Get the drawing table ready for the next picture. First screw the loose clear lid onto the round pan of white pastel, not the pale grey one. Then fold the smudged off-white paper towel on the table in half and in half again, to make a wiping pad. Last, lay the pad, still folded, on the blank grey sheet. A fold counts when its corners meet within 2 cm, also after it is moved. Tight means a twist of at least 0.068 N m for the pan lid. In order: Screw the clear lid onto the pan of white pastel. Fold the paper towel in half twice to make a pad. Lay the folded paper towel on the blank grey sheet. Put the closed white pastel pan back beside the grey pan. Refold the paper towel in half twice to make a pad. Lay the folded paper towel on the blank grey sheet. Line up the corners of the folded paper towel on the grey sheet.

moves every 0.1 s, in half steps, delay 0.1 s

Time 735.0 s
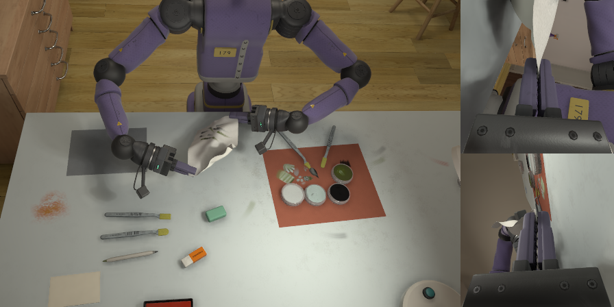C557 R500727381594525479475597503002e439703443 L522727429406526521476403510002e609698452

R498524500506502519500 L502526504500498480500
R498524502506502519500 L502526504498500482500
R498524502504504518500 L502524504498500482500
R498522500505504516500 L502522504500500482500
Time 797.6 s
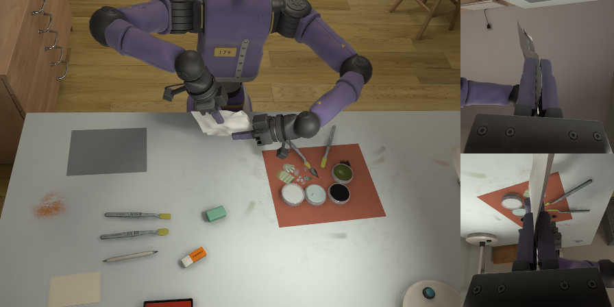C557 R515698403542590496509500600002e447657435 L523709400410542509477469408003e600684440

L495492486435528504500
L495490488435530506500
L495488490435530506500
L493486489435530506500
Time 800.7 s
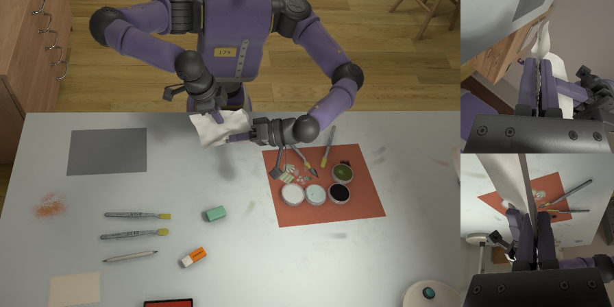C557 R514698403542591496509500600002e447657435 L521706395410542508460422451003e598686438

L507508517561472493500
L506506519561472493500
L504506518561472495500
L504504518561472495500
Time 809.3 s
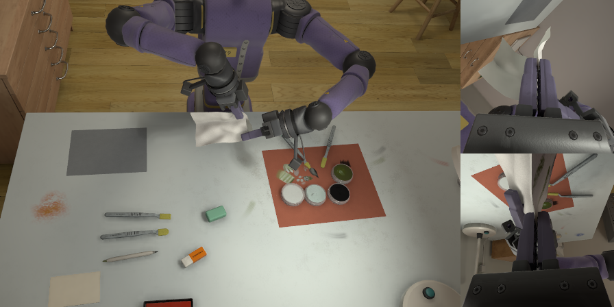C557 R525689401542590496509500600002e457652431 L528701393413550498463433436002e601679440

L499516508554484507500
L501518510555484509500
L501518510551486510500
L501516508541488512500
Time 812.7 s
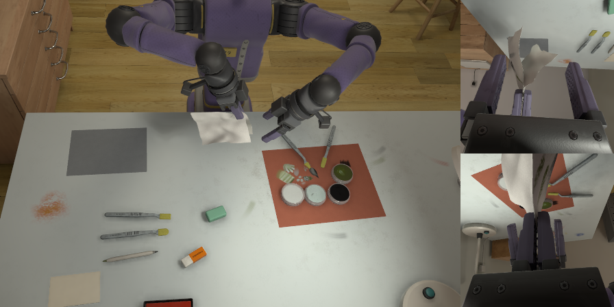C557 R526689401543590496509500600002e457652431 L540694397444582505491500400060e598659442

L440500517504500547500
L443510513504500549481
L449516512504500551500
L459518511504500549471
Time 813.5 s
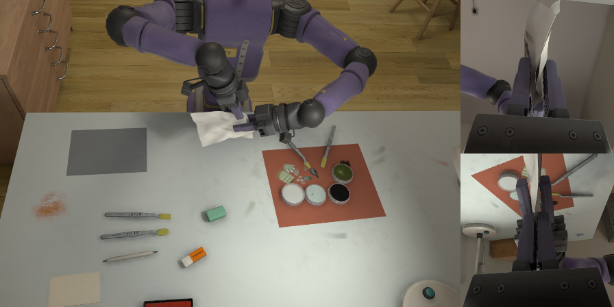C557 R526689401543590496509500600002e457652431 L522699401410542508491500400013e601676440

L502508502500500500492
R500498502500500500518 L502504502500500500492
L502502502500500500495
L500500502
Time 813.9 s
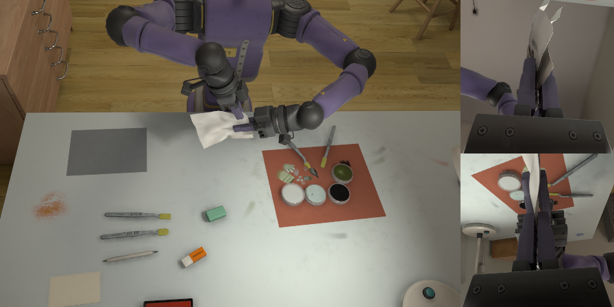C557 R526689400543590496509500600002e457652431 L523700401410542508491500400005e602677441

R498498504
hold
L500498504
R500496502500500500530
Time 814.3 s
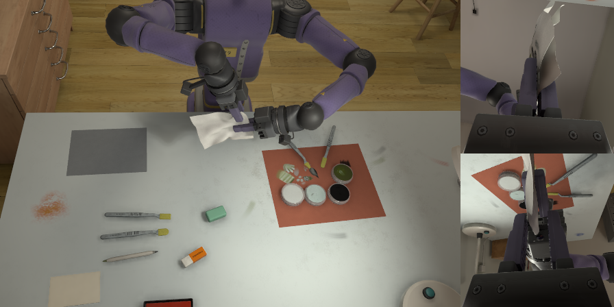C557 R525688401543590496509500600020e457652431 L523700401410542508491500400002e602677440

R496486502
R492474499500500500526 L500498504504498498500
R492470495 L499494512530486497500
R495472494 L498492522559472495500
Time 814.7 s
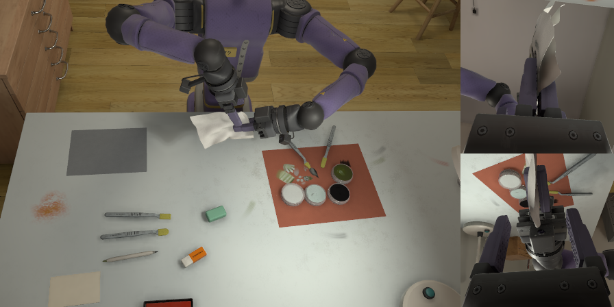C557 R524685400542590496509500600060e458651432 L523700401410542508493505400002e602676441

R496484496 L496488526571466494500
R500494500 L494484526575466494500
L492480523575466494500
L492480521567468494500
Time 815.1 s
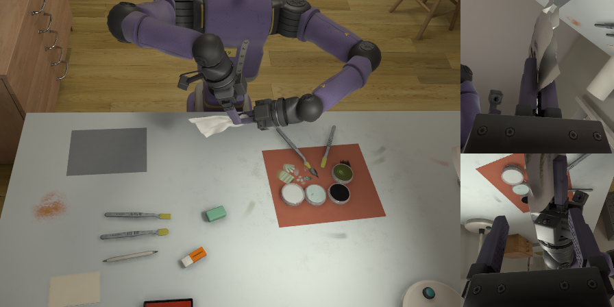C557 R524682399542590496509500600060e458650432 L522697406410542508519556419002e603670443

R498500504 L495488514541482495500
L497494506514494499500
hold
hold
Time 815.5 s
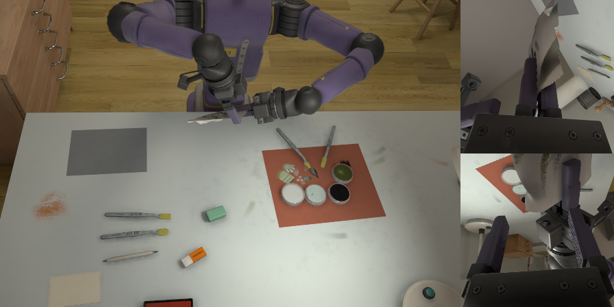C557 R524682399542590496509500600060e458650432 L521695408410542508529573438002e603667444

R497498506498500498500 L502504498466516503500
R495496508498500496500 L504508494431532506500
R495496508501500494500 L505510492421538507500
R497496510501500494500 L503510492421538505500
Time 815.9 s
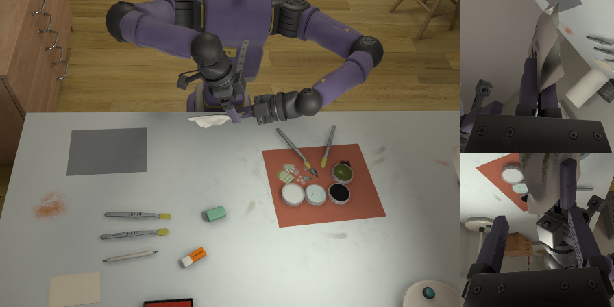C557 R523682399544590496509500600060e456651433 L522697407410542508515549414002e604672443

R495496510499500494500 L503510492421536507500
R495496510499500494500 L503510492421536507500
R495496508 L503510492419536507500
R495496508500500496500 L505510492419536507500
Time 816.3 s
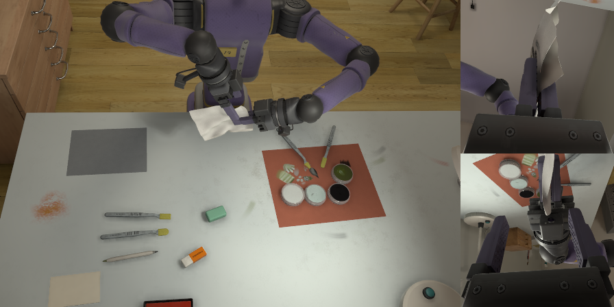C557 R522681401548587495509500600060e453651434 L522699404410542508486490401002e603678442

R497498510499500494500 L505508492421536507500e493520493
R497500510499500494500 L503508494421536507500
R497500508501500494500 L500504500421536507500
R497500508501500494500 L500500502421536505500
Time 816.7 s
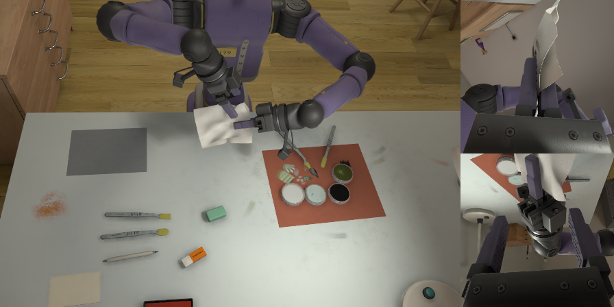C557 R522681402552585495509500600060e451653435 L523701402410542508464436432002e603683442

R497500510499500494500 L500498502419536505500
R497500508499500494500 L500498504419538507500
R497500508 L500498504421538507500
R497502508500500496500 L500500502421538507500
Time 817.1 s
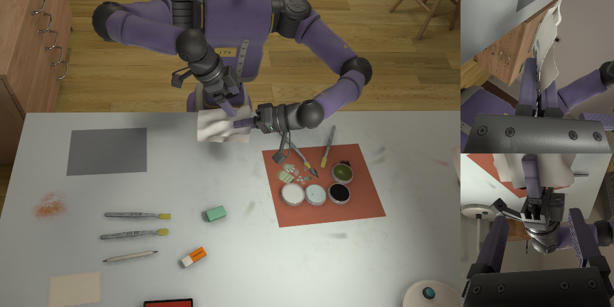C557 R521681403556583494509500600060e448654436 L523701402410542508457410494002e602687442

R497500510499500494500 L500500502421538507500
R497500510499500494500 L500498502421536507500
R499500508501498494500 L500498504421536507500
R499500508501500494500 L500500504421538507500
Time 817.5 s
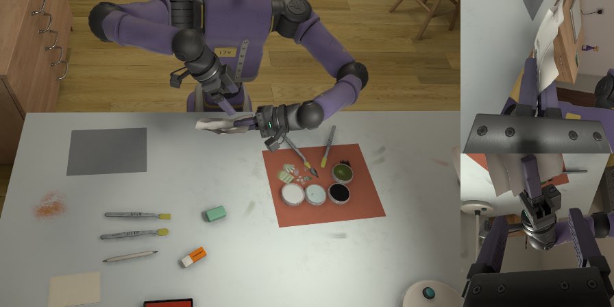C557 R521681405559581494509501600060e446655437 L523701402410542508467420550002e601690442

R497500508499500494500 L500500502421538507500
R497500508499500494500 L500498502421538507500
R497500510501500494500 L500498504419538507500e492508495
R499500510500500496500 L500498504425534508500
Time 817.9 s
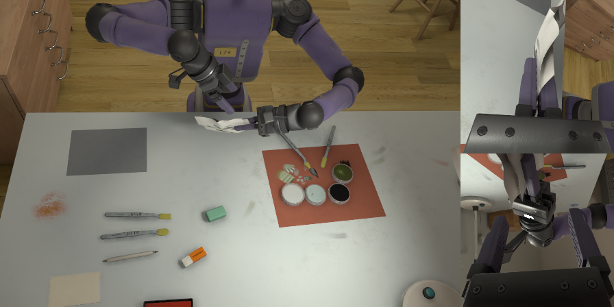C557 R520682406563577494509500600060e443657438 L523701402410542508496472596002e600694441

L500498502455520504500
L500500502486508501500
hold
L500498504
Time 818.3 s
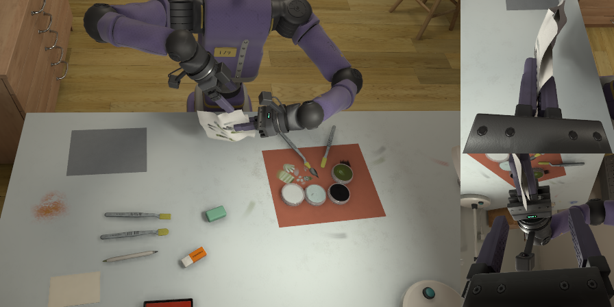C557 R520682407564577494509500600060e443657438 L523701402410542509509500600002e599695441

R502500504496500500470
R511508511484506499500
R521514518478512498460
R521516518492504497468 L500498502498500500500
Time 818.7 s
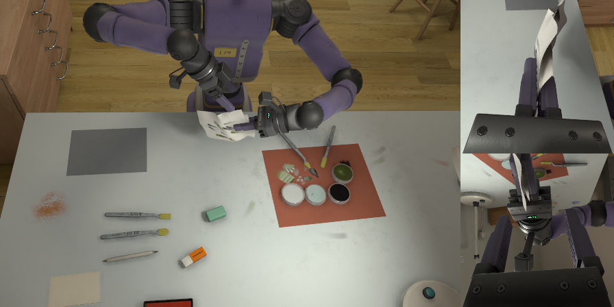C557 R522683408564576486513508599039e442657440 L523701402410542509509499600002e600695441

R519520510510494499500
R516522503514492499500
R512520499512494499500
R507512491
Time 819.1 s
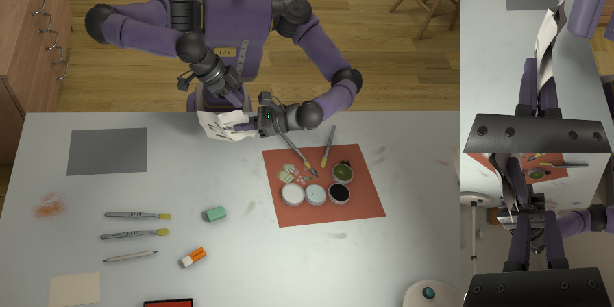C557 R526688409565575492510503599014e445658437 L523701402410543508509500600002e599695441

R501504484
R498500482500500500500e511500491
R498500482
R499500490
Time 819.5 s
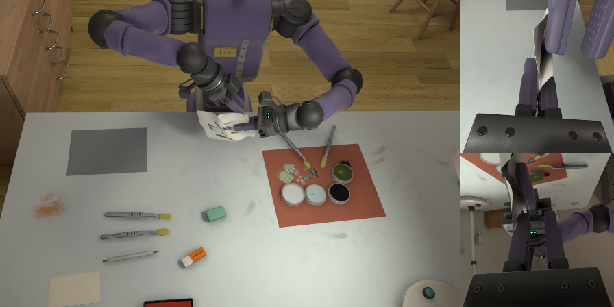C557 R526689405565575494509501600014e446659435 L523701402410542508509500600002e599695441

hold
hold
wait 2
L502498504
hold
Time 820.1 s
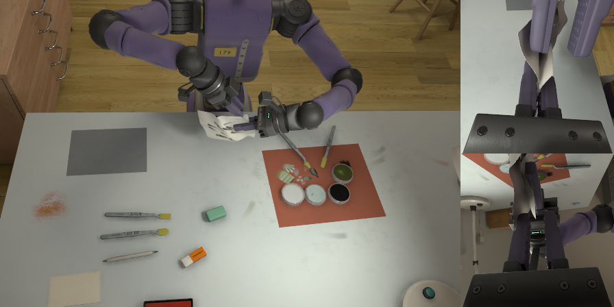C557 R526689404565575493509501600014e446659435 L523701402410543508509500600002e600695442

L502498502
hold
hold
hold
R506508504492504501500
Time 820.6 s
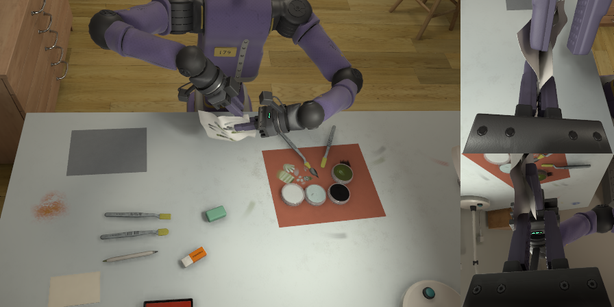C557 R526689404565575493509501600014e446659435 L523701402410542508509500600002e600695442

R512518505484508501495
R512518503480510500500
R508514499480508502486
R504506496488504501500
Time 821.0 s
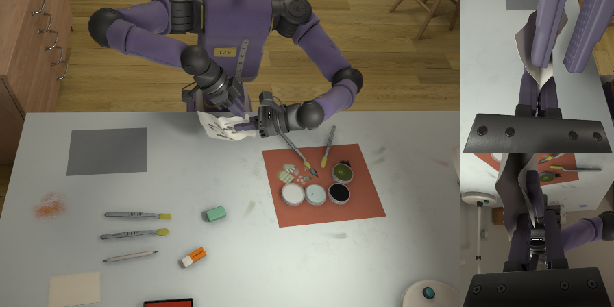C557 R528693404564574481515513598003e446657436 L524701402410543508509500600002e600695442

R502504496
hold
hold
hold
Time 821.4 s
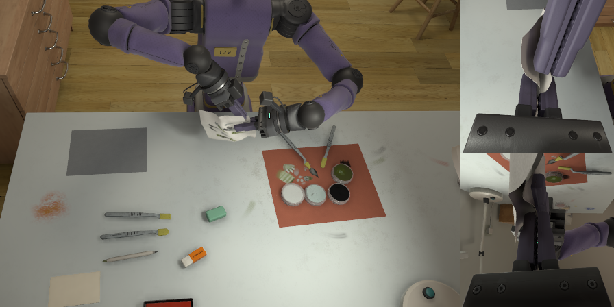C557 R528693403564574477516516597002e446657436 L524701402410542508509500600002e600695442

R500498502504498500500 L498498504500500500510
R500496502510496499500 L498498504500500500518
R500498504512494499500 L500500502
R500498504512494499500 L502500502500500500528
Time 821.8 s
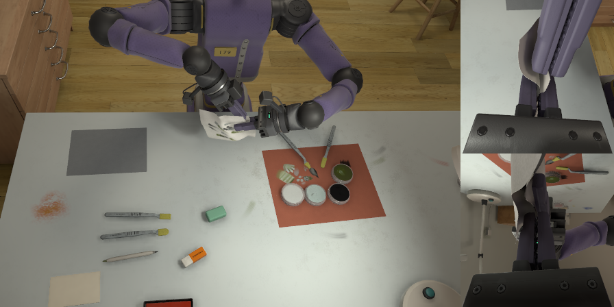C557 R528693403564575483514511598002e447658435 L523701402410542508509500600012e600695442

hold
R500498504 L504500502
hold
hold
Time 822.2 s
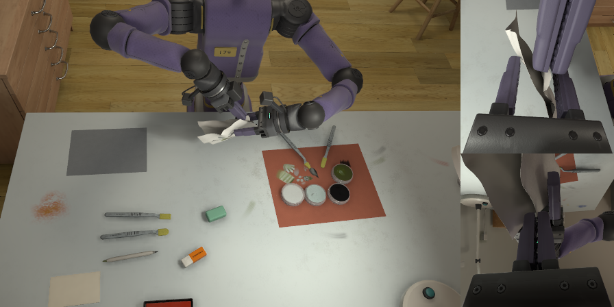C557 R528693403565575487512507599002e447659434 L524701402410542508509500600033e600695442

R500498502
hold
hold
hold
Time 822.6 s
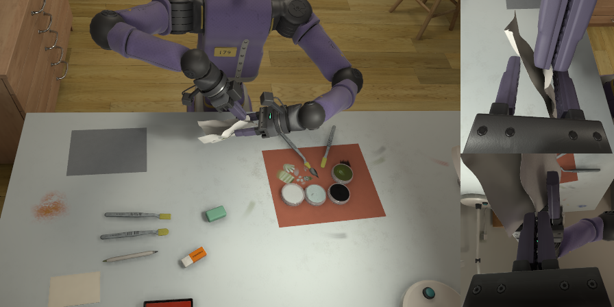C557 R528693403565575487512507599002e447659434 L524701402410542508509500600033e600695442

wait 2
L520490504
L540480503
L554478501
L558480499500500500497
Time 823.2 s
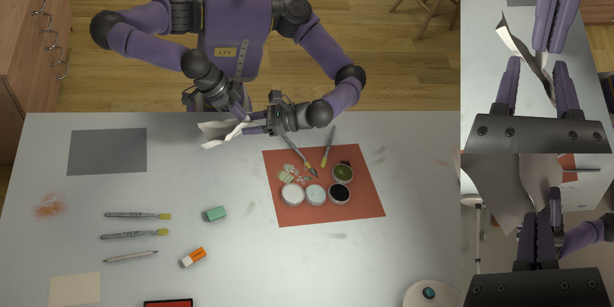C557 R528693403565575487512507599002e447659434 L532698402410542508509500600033e603693444

L554488497
L545498496
L524500498
L506498501
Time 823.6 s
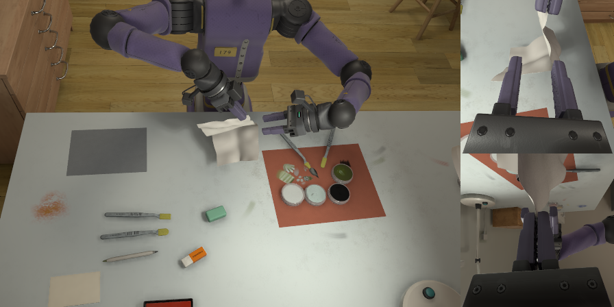C557 R528693403565575487512507599002e447659434 L541697401410542508509500600030e606692447

hold
hold
hold
hold
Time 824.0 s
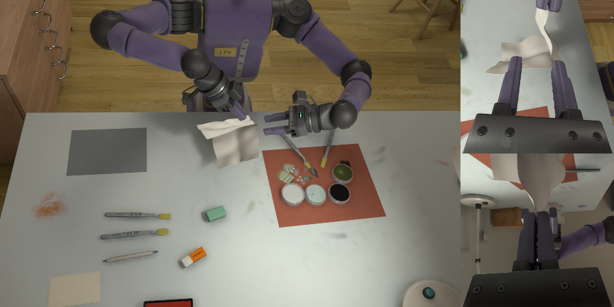C557 R528693403565575487512507599002e447659434 L541697401410542508509500600030e606692447

hold
hold
hold
hold
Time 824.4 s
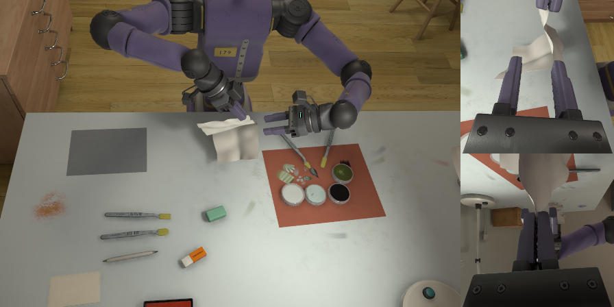C557 R528693403565575487512507599002e447659434 L541697401410542508509500600030e606692447

hold
hold
hold
hold
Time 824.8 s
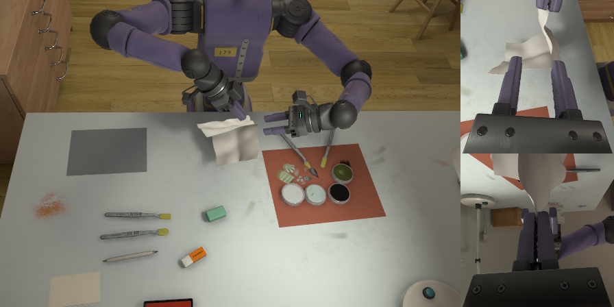C557 R528693403565575487512507599002e447659434 L541697401410542508509500600030e606692447

hold
hold
hold
hold
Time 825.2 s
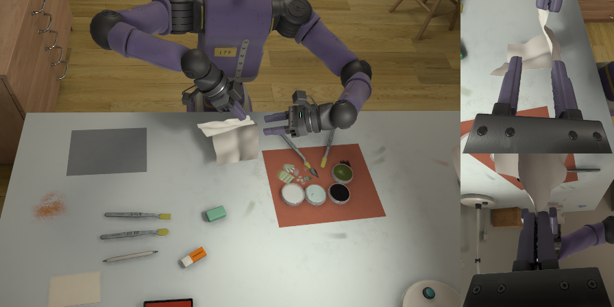C557 R528693403565575487512507599002e447659434 L541697401410542508509500600030e606692447

hold
L501504512516492499531
L504506522534482497500
L506508527541480495500
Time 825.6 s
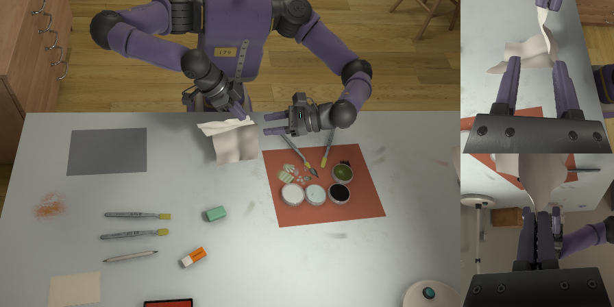C557 R528693403565575487512507599002e447659434 L542698403410542508503487599047e608692449

L502508526538482497500
L500504518524490498500
hold
hold
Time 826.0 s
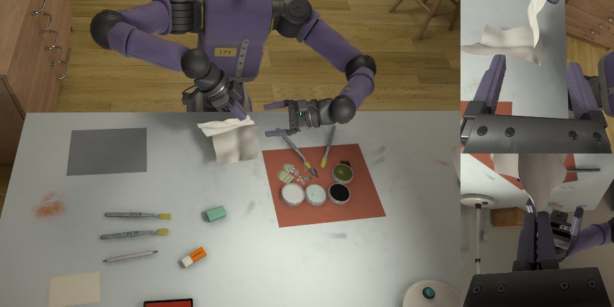C557 R528693403565575487512507599002e447659434 L542699406410542508494469595061e610692451

hold
L502506502536482497496
L504514502575464492492
L506516503589458492500
L504514502583460493500
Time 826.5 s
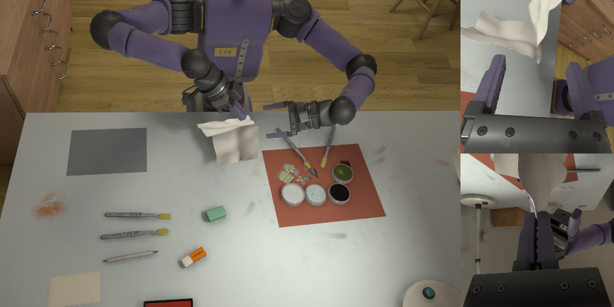C557 R528693403565575487512507599002e447659434 L543701406410542508477437574053e611691452

L500508502551476496500
hold
L500500502
hold
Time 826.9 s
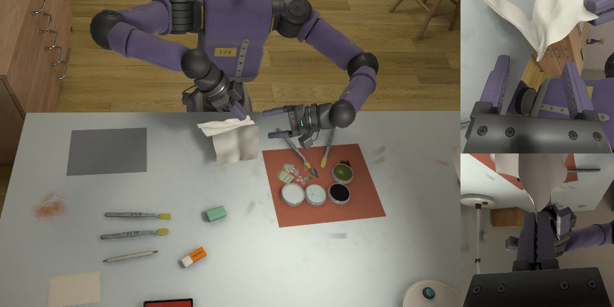C557 R528693403565575487512507599002e447659434 L543703406410542508466418547053e611690453

hold
hold
L493502491532476499488
L485508483560452499484
L471518487550452500500
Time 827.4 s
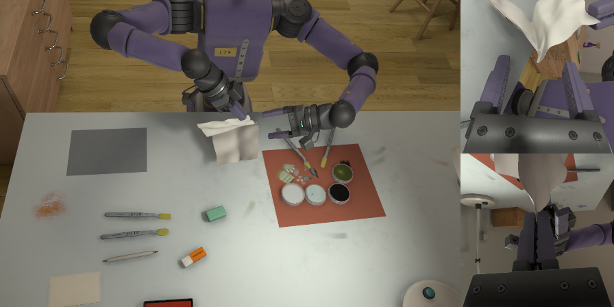C557 R528693403565575487512507599002e447659434 L543704404409541503461412528049e611690453

L456528496530462499500
L450534502514478499500e491504487
L451534506502494500488
L463524511
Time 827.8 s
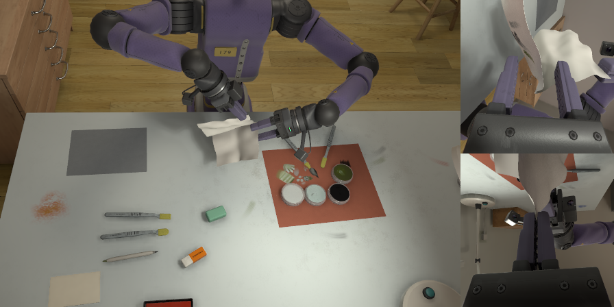C557 R528693403565575487512507599002e447659434 L533710403410542491458409500030e610691451

L477512514500500500485
L488502517
L495498516
L497498510
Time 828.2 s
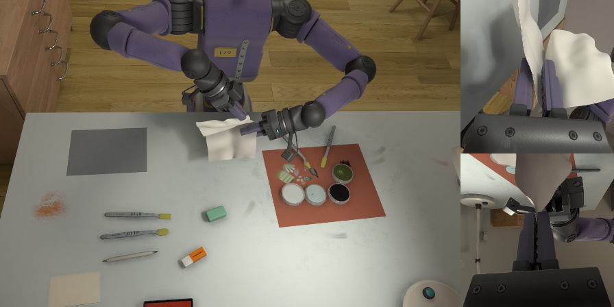C557 R528693403565575487512507599002e447659434 L529713405410542491458409500009e610691451

hold
hold
hold
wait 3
L502502500504510498500
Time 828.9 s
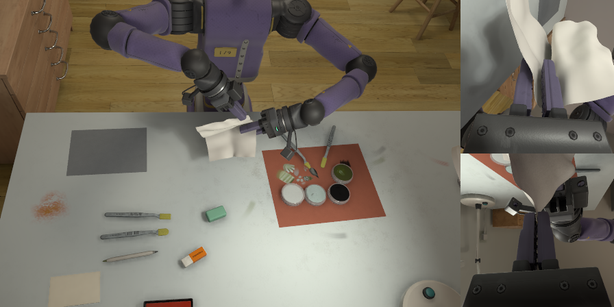C557 R528693403565575487512507599002e447659434 L529713406410542491458409500009e610691452

L502506496508520499500
L503508490506522501500
L503510488500520502500
L503512490496514500500
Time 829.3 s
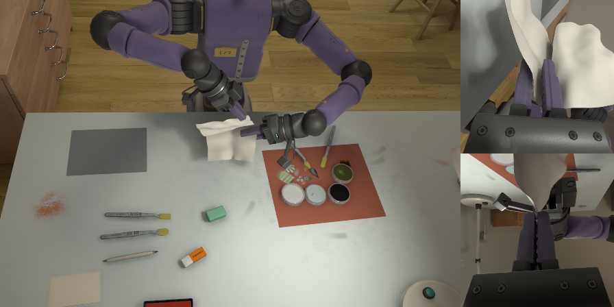C557 R528693403565575487512507599002e447659434 L530715404409542507458409503009e605694447

L505510492494506499500
L504508494492504501500
L502506496492504501500
hold
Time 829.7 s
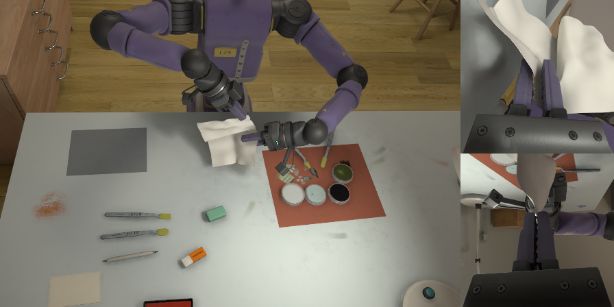C557 R528693403565575487512507599002e447659434 L530717402410542509459409510009e604695445

L500500502
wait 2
R500492502 L498490502474510502500
R500486504 L498482500449522504500
R500484504 L498480498443526505500
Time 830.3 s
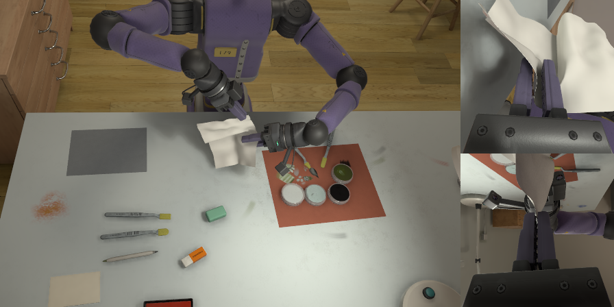C557 R528692403565575487512507599002e447658435 L530716401410542508461411525009e604696445

R500484502 L496480496443528505500
R500484502 L496480498444526503500
R500484502 L496480498447524506500
R500488504 L498488500468516503500
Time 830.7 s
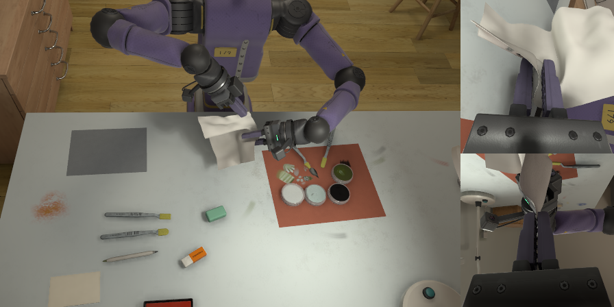C557 R528689403565575487512507599002e447657435 L530712400410542508473431567009e602696444

hold
L500498502498500500500
hold
L500500504
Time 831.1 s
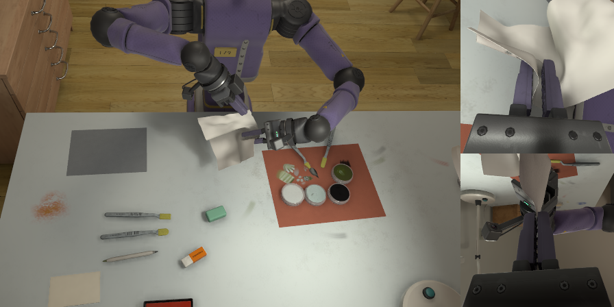C557 R528688403565575487512507599002e447657435 L530711400410542508477437574009e602696444

hold
R500494502 L500496502518490498506
R500484502 L502488502552476496500
R500478504 L501482506575466494500
R500476504 L501480510581462493500
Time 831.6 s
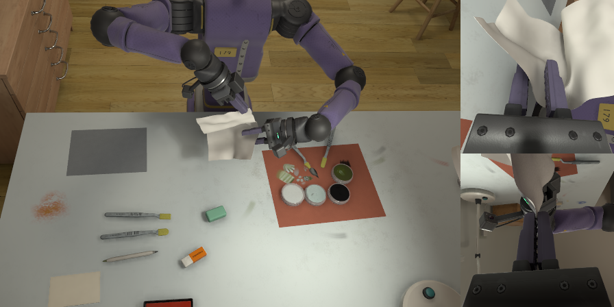C557 R528685403565575487512507599002e448656435 L530709400410542508466417544015e603694444

R500478502 L501478514579462493500
R500478502 L501474514575464492500e508470501
R500482502 L501480512557474495500e504474498
R500490504 L499490506526488498500
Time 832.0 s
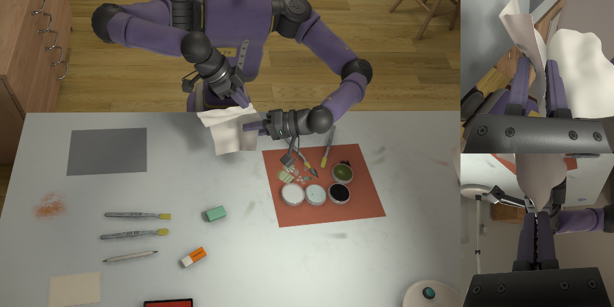C557 R528681403565575487512507599002e448654436 L530704402410542508457411486015e605688445

hold
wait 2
L500500504
hold
hold
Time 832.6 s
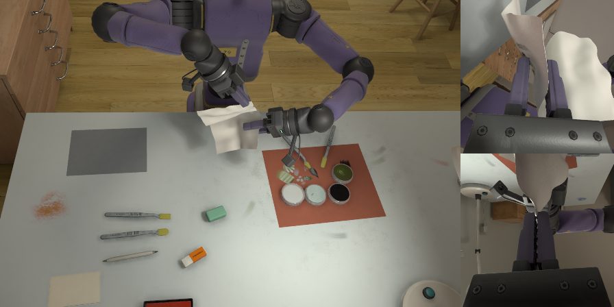C557 R528680403565575487512507599002e448654436 L530704402410542508457411483015e605688445

L501498512506506501500
L502500522512512501500
L500498526514512503500
L500494528516510503495
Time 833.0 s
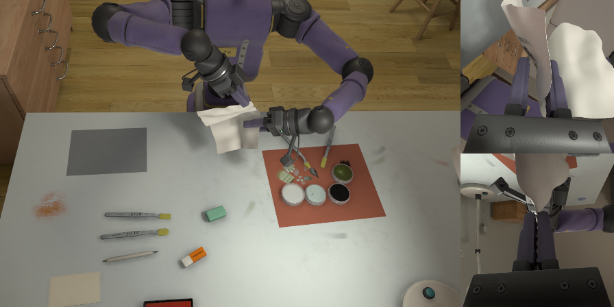C557 R528680403565575487512507599002e448654436 L530704406410540517457412479015e605688445

L498492524516510503500
L499492516514508503500
L499494510510504501500
hold
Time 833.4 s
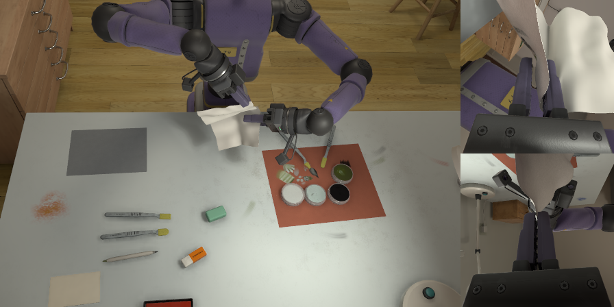C557 R528680403565575487512507599002e448654436 L530703409410536526457414473010e604689444

hold
hold
hold
hold
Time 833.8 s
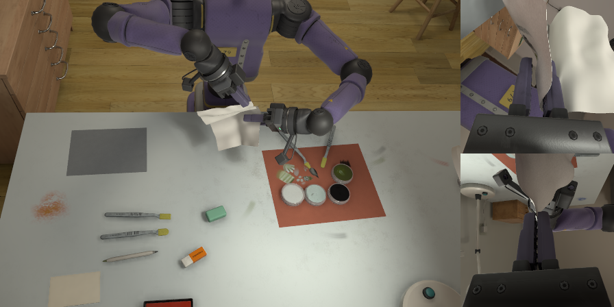C557 R528680403565575487512507599002e448654436 L530703409410536526457414473010e604689444

hold
hold
hold
hold
